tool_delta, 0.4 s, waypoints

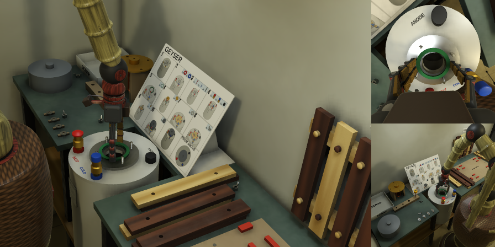R -161 937 1303, 0 100 -1, 1 -1 -100, 95. Base. Camera 986, 4 54 84, 100 -7 0

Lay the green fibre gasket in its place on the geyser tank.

R500500504500500500497 B500500500
